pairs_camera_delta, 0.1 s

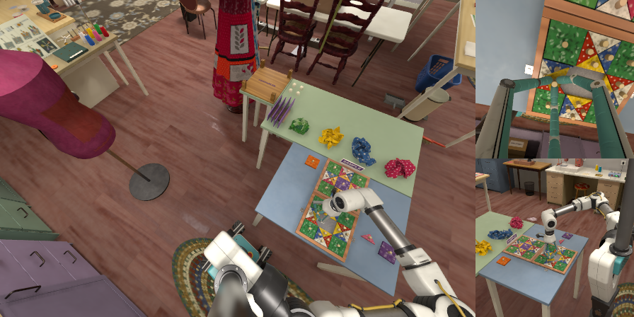R 433 295 933, 1 45 89, 67 66 -34, 8, tips 0 -11 199, 9 5 199, -9 5 199. Base. Camera 1038, -1 -46 -89

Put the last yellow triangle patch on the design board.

position x=+20 y=+24 z=+6 rotation rx=-0.1 ry=-4.0 rz=-8.6 grip=-8 thumb thumb_x=+0 thumb_y=+4 thumb_z=-1 index index_x=-7 index_y=-3 index_z=-2 middle middle_x=+6 middle_y=-3 middle_z=-2 | base forward=+0 left=+0 turn_left=+0.0
